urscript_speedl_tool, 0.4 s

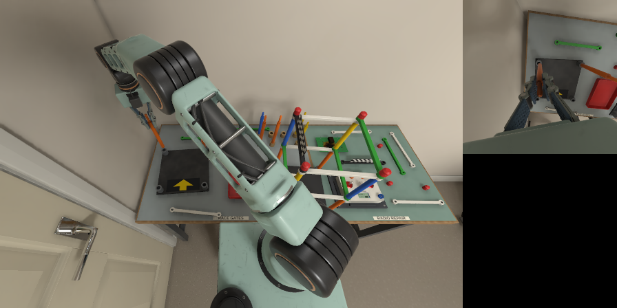R -330 573 515, 0 100 0, 93 0 37, 14. Base. Head 0 57. Camera 808, 0 84 54, 100 0 0

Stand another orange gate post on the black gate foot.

speedl(in_tool([0.000, -0.009, 0.045, -0.01, 0.00, -0.02]), a=5)
rq_move(241)
set_base([0.000, 0.000, 0.000])
set_head([0.00, 0.00])
